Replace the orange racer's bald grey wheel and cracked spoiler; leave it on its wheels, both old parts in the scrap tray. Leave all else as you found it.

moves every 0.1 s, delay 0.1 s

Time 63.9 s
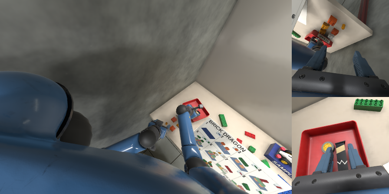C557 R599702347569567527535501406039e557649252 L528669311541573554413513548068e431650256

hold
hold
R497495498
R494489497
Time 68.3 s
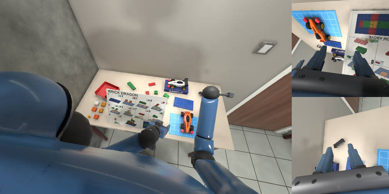C557 R613659357553573543508546412039e567645258 L528669311541573554413514548068e432649256

B519454430
B519453428
B520453427
B519454428
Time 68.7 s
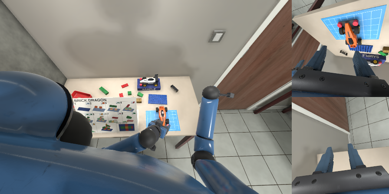C557 R612660357552574543508546412039e565645258 L528669311541574554413513548068e431649256

B518456431
B517460438
B516465446
B513472456
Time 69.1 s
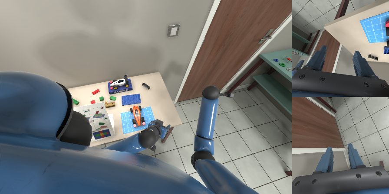C557 R612660357552574543508546412039e566645258 L527669311541574554413513548068e432650258

B509479467
B506488480
B502495492
hold
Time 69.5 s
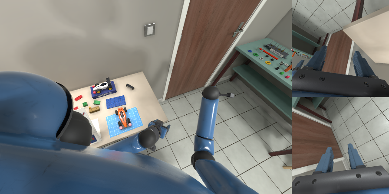C557 R612660357552574543508546412039e564645259 L527669312541574554413513548068e429650257

hold
hold
hold
hold
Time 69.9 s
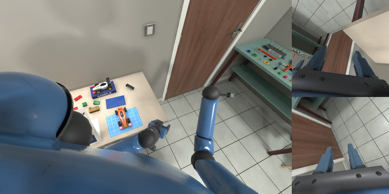C557 R613660357552573543508546412039e566645259 L528669311541573554413513548068e432650257

hold
hold
hold
hold
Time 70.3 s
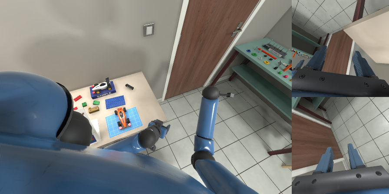C557 R612660357552574543508546412039e564645259 L527669311541574554413513548068e430650256

L496501506498498500473
L492503514497495500500
L486506525494490501500
L480509535492487502500
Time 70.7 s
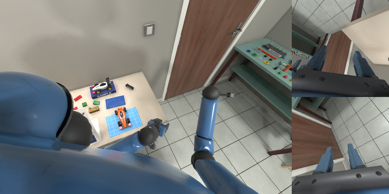C557 R612660357552574543508546412039e565645259 L526670314539575554412514545068e432650255

L475509542491484502500
L474509544491482502500
L474508545492482502500
L474507545493481503500
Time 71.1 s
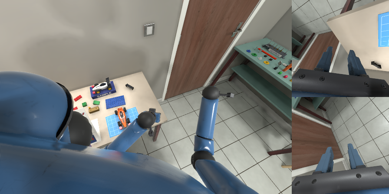C557 R612660357552574543508546412039e565645259 L516674332525583550404517521041e444652253

L473507545494481503500
L474507544494481503500
L474507544495480504500
L474507545496480504500
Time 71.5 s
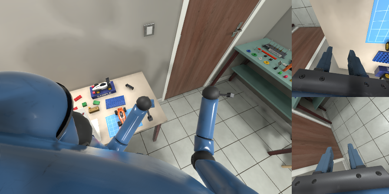C557 R612660357552574543508546412039e565645259 L504677352508588546401514491041e457654263

L474507544497480504500
L474508544498481504500
L474510543499481504500
L474511543500481504500
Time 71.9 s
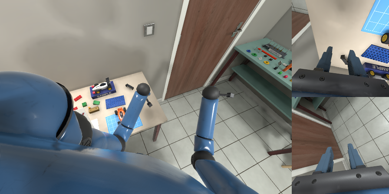C557 R612660357552574543508546412039e565645259 L492681372490591541408507462041e465653279

L474512543501482505500
L474514542502482505500
L475516541502483505500
L475517540503484505500
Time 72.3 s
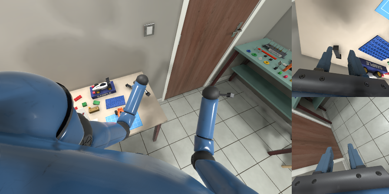C557 R612660357552574543508546412039e565645259 L479688393472589535424501435041e470646300

L476517539503485504500
L479516535503486504500
L485512526503490504500
L491508516503494502500
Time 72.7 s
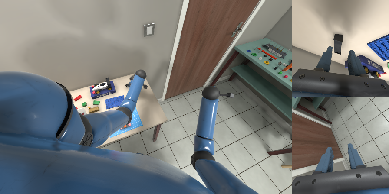C557 R612660357552574543508546412039e565645259 L469695408460586530439499421041e471639313

L496503507
hold
hold
hold
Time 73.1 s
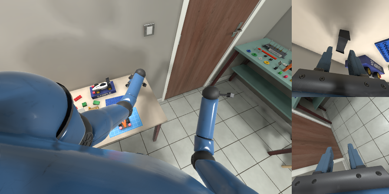C557 R612660357552574543508546412039e565645259 L466697412457585530444500417041e471636318

hold
hold
L501501500
L501501500
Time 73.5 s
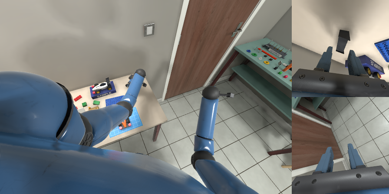C557 R612660357552574543508546412039e565645259 L466697412457585530443500418041e472636318

L501500500
hold
hold
hold
L497504501500500501500
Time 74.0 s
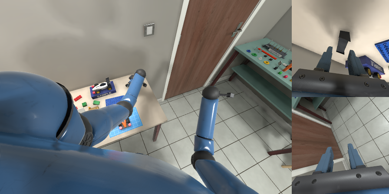C557 R612660357552574543508546412039e565645259 L467697412457585530443501418041e472636318

L494508502
L493511503500499500500
L493513503
L494513503
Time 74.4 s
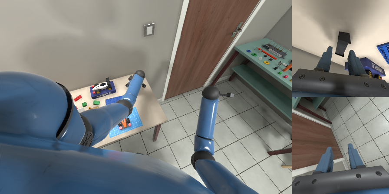C557 R612660357552574543508546412039e565645259 L464701413456585530444500417041e471635320

L496511502
L497507502
L498504501
hold
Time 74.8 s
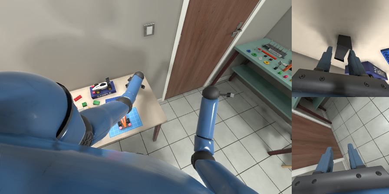C557 R612660357552574543508546412039e565645259 L463706414456585530444500417041e471633322

hold
L500500500499500500460
hold
hold
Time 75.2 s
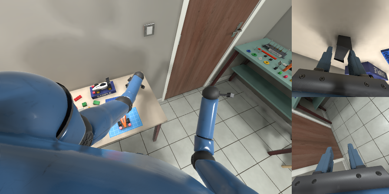C557 R612660357552574543508546412039e565645259 L462706414456585529444499417041e471632323

hold
hold
hold
hold
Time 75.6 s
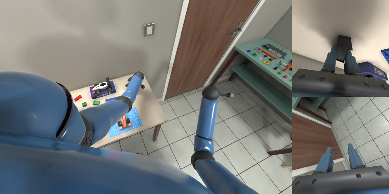C557 R612660357552574543508546412039e565645259 L462706414456585529444499417024e471632323

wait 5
L500499499
hold
hold
hold
L499494500
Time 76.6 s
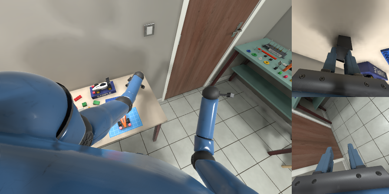C557 R612660357552574543508546412039e565645259 L462706414456585529444499417023e471632323

L499488499500501500500
L499482494498505500500
L498478488495511499500
L497478480491518497500
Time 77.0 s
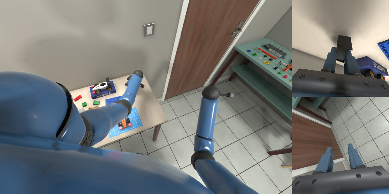C557 R612660357552574543508546412039e565645259 L462700412458586530439498421023e470635319

L496480473489524496500
L495482471489527496500
L495484471490529495500
L495486471492529495500
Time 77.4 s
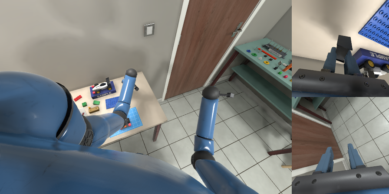C557 R612660357552574543508546412039e565645259 L461691401474592529414492449023e465644307

L495488471493529496500
L496490472494529496500
L496492472496529495500
L495494471498529494500
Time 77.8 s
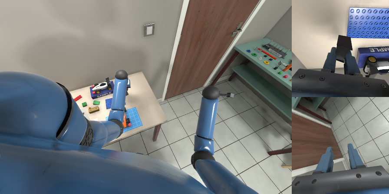C557 R612660357552574543508546412039e565645259 L458685387496596527400497498023e458649294

L495495471499530494500
L496497471500530495500
L496500471502529495500
L496502472504529494500
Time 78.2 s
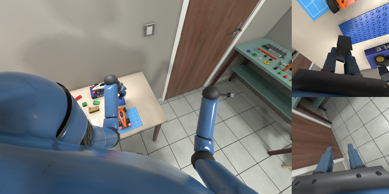C557 R612660357552574543508546412039e565645259 L457684375514596525407504537023e456652286

L495503472505529494500
L495505472506529494500
L496507472507528494500
L496509472509526494500
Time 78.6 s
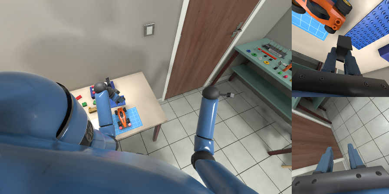C557 R612660357552574543508546412039e565645259 L455686363534591523433507574023e455653276

L496509474509524495500
L497507481507518496500
L498505489505511497500
L499503495502505499500
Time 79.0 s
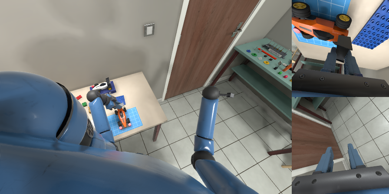C557 R612660357552574543508546412039e565645259 L453689353548585521461500592023e456654268

hold
hold
L500499500
L500500500501500500500
L500502500501501500500
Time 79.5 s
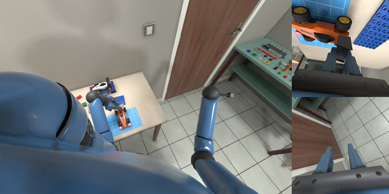C557 R612660357552574543508546412039e565645259 L453690352548585520462500592023e456654268

L500505500500502500500
L500506501
L500506501
L500506500
